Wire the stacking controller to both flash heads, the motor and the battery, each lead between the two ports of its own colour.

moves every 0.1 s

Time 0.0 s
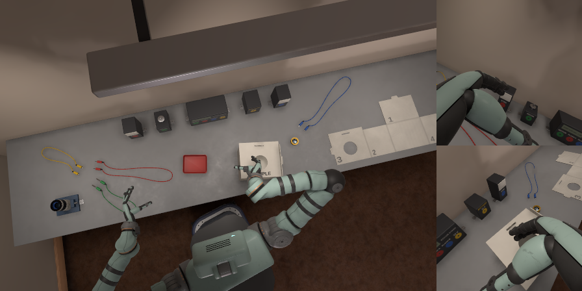C579 R530799288441569542580540545080t513490603i518589604m503590605e609761265 L420793253555542572579502439080t513510603i518411604m503411605e388772138

R501499499 L501498499
L499498499
L493499498500498501500
L484500497501495502500
L474501495501492503500e499512492
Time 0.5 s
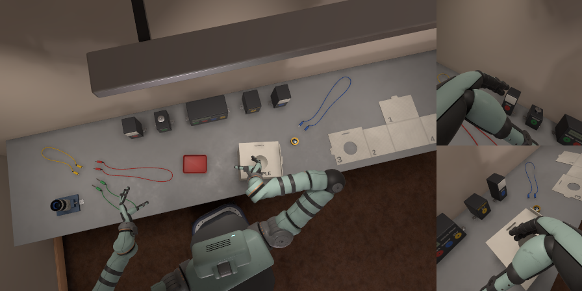C579 R530799288441569542580540545080t513490603i518589604m503590605e609761265 L414793252550542575582504443080t513510603i518411604m503411605e388774136

L465503493500489503500e498518490
L461506492500488503500e498523491
L460512493499488503500e496529493
L463518496497489501500e494535500
L471523500496491500500e493536506
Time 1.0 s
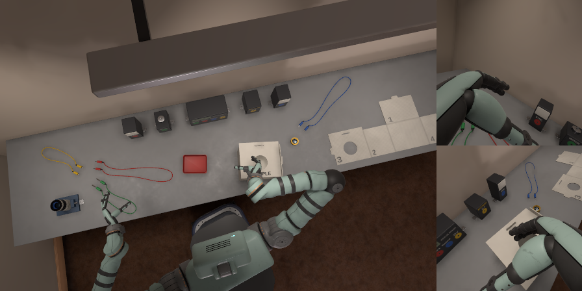C579 R530799288441569542580540545080t513490603i518589604m503590605e609761265 L393800250532546583592506461080t513510603i518411604m503411605e386789132

Re499501501 L481528506495494499500e492538513
L493530513494498499500e491538520
L504530518493502500500e492532527
L512527521492504501500e492527530
R501498499 L517522521493505501500e494521532
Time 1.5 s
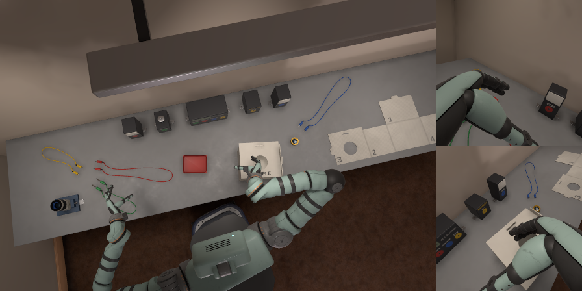C579 R530799288441569542580540545080t513490603i518589604m503590605e609762265 L391816258532555577592501461080t513510603i518411604m503411605e382808144

L519518519494506501500e496516528
L517512515495506502500
L512506508497504502500
L506502503
L502499500
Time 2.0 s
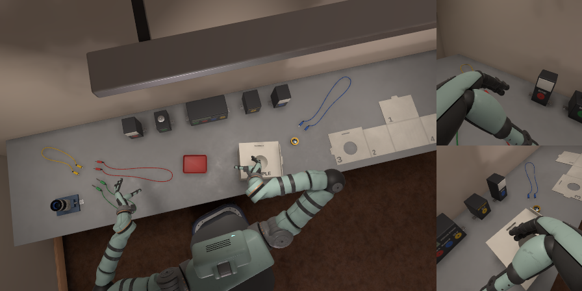C579 R530799288441569542580540545080t513490603i518589604m503590605e609761265 L399823265537561570589500453080t513510603i518411604m503411605e381813154

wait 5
L501497498
hold
hold
hold
hold
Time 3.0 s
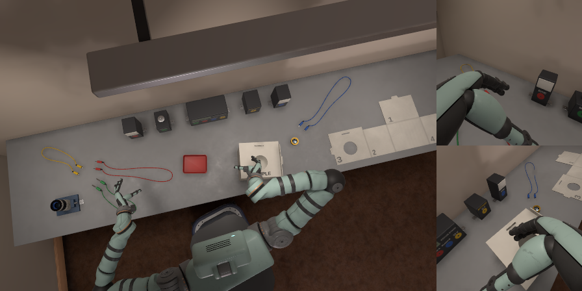C579 R530799288441569542580540545080t513490603i518589604m503590605e609761265 L399823265537561570589500453080t513510603i518411604m503411605e381813154

R502498501500503502500
R503498503501507506500
R504497506501511509500
R506496508501515512500
R507495510502519516500
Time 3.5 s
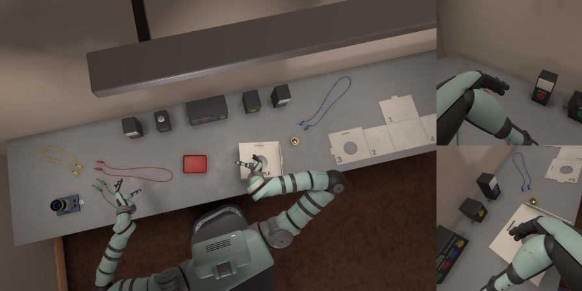C579 R532798292441559555580553529080t513490603i518589604m503590605e610762264 L399823265537561570589500453080t513510603i518411604m503411605e381813154

R509495513503523519500
R512496515502526522500
R514496516502529526500
R516496516502533530500
R517497516502535533500
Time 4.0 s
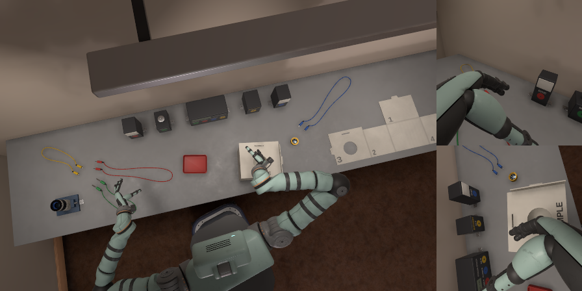C579 R540795302459530586550587494080t513490603i518589604m503590605e615765261 L399823265537561570589500453080t513510603i518411604m503411605e381813154

R519500516502537535500
R520503516501539538500
R518505515500540541500e510511496
R517508513499541543500e509514499
R515511512498541545500e509518500
